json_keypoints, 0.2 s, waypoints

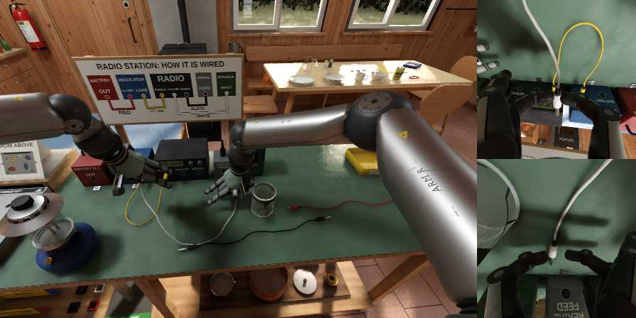R 646 -39 26, 18 9 -98, -22 97 5, 24, tips 0 -22 129, 23 103 129, 0 20 130, -23 101 131. L 625 249 144, 33 -12 -94, 10 99 -9, 7, tips 0 14 129, 23 -78 145, 0 -10 131, -23 -76 145. Base. Camera 141 -6 614, 77 -7 -64, -9 -100 0
{"right": {"points": [624.7, -50.5, 143.4, 651.3, -60.8, 24.8, 641.4, -17.9, 27.0], "thumb": [0.0, -21.9, 128.7], "index": [23.0, 102.7, 129.1], "middle": [0.0, 19.8, 130.2], "ring": [-23.0, 100.7, 131.0]}, "left": {"points": [584.8, 262.8, 255.8, 626.1, 262.4, 142.3, 623.3, 235.5, 144.7], "thumb": [0.0, 14.4, 128.8], "index": [23.0, -77.5, 145.5], "middle": [0.0, -10.4, 131.1], "ring": [-23.0, -76.4, 145.1]}, "base": [0.0, 0.0, 0.000]}

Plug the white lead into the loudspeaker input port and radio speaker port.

{"right": {"points": [628.2, -51.6, 128.4, 654.4, -62.5, 9.7, 645.4, -19.6, 11.9], "thumb": [0.0, -22.0, 128.6], "index": [23.0, 103.2, 129.0], "middle": [0.0, 19.4, 129.9], "ring": [-23.0, 102.6, 129.1]}, "left": {"points": [584.9, 263.0, 255.7, 625.9, 259.1, 142.5, 623.9, 239.3, 144.2], "thumb": [0.0, 6.3, 123.8], "index": [23.0, -77.4, 145.5], "middle": [0.0, 1.7, 124.7], "ring": [-23.0, -76.5, 145.1]}, "base": [0.2, 0.0, 0.000]}
